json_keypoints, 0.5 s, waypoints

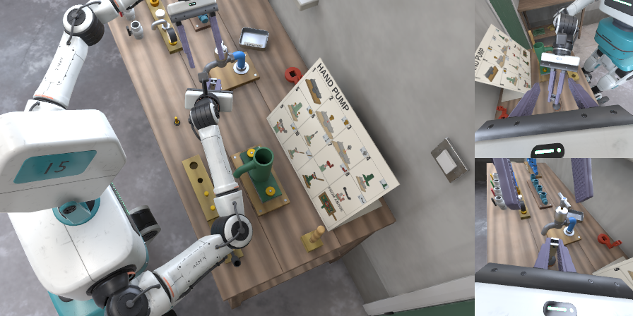R 545 240 154, 45 62 -65, 81 -59 0, 18. L 533 252 278, -17 -75 -64, -98 22 0, 75. Base. Camera 212 -410 1375, 20 31 -93, 85 -53 1
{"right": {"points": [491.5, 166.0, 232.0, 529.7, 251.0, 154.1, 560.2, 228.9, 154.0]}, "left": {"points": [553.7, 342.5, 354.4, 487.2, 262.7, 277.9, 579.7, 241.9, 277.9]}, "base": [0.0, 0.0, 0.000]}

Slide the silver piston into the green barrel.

{"right": {"points": [462.3, 65.5, 355.8, 541.0, 116.0, 279.2, 552.5, 89.9, 279.1]}, "left": {"points": [552.9, 342.1, 355.1, 486.5, 262.3, 278.5, 579.0, 241.5, 278.6]}, "base": [-0.1, -0.1, 0.000]}
